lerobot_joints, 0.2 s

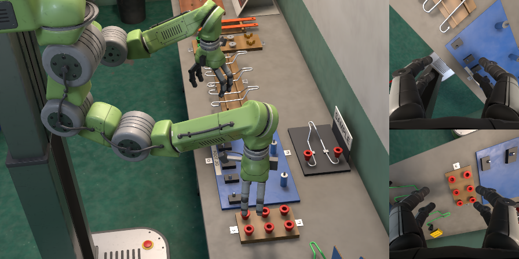R joints 16 -17 71 58 120 147 31, 469 -310 161, -1 0 -100, 28 96 0, 88, tips 18 -55 147, 18 49 147, -18 49 147, -18 -49 147. L joints -5 -37 83 67 118 149 -97, 422 170 171, 0 1 -100, 76 -65 -1, 89, tips 18 55 147, 18 -50 147, -18 -50 147, -18 50 147. Torso joints 775. Base. Camera 261 -1222 1179, 5 76 -65, 99 -11 -4
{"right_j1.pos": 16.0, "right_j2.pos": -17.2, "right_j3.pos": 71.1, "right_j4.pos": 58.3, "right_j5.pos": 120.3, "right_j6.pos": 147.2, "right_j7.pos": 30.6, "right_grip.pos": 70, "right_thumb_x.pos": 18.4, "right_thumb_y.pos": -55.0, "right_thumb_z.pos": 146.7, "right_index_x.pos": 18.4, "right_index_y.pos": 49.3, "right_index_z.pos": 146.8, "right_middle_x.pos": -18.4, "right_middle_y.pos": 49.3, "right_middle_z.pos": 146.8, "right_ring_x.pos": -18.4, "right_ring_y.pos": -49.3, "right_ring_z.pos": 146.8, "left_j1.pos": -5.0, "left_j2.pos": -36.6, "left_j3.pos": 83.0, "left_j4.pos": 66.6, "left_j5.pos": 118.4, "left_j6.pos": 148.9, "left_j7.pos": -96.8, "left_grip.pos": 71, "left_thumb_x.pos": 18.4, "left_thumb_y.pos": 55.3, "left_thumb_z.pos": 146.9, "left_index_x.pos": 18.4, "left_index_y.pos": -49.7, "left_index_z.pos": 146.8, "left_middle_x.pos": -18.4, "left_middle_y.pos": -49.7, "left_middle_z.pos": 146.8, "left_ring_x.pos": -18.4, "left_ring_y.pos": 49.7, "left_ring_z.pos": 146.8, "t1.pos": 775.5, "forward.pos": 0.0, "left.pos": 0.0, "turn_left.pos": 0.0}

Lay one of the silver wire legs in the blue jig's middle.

{"right_j1.pos": 16.7, "right_j2.pos": -5.7, "right_j3.pos": 63.4, "right_j4.pos": 54.5, "right_j5.pos": 120.5, "right_j6.pos": 147.1, "right_j7.pos": 35.8, "right_grip.pos": 58, "right_thumb_x.pos": 18.4, "right_thumb_y.pos": -47.5, "right_thumb_z.pos": 146.7, "right_index_x.pos": 18.4, "right_index_y.pos": 37.9, "right_index_z.pos": 146.8, "right_middle_x.pos": -18.4, "right_middle_y.pos": 37.9, "right_middle_z.pos": 146.8, "right_ring_x.pos": -18.4, "right_ring_y.pos": -37.8, "right_ring_z.pos": 146.8, "left_j1.pos": 1.9, "left_j2.pos": -33.1, "left_j3.pos": 80.6, "left_j4.pos": 64.6, "left_j5.pos": 119.5, "left_j6.pos": 146.1, "left_j7.pos": -83.9, "left_grip.pos": 58, "left_thumb_x.pos": 18.4, "left_thumb_y.pos": 47.7, "left_thumb_z.pos": 146.4, "left_index_x.pos": 18.4, "left_index_y.pos": -38.1, "left_index_z.pos": 138.8, "left_middle_x.pos": -18.4, "left_middle_y.pos": -38.1, "left_middle_z.pos": 138.8, "left_ring_x.pos": -18.4, "left_ring_y.pos": 38.1, "left_ring_z.pos": 138.8, "t1.pos": 773.5, "forward.pos": -0.1, "left.pos": 0.0, "turn_left.pos": 0.0}
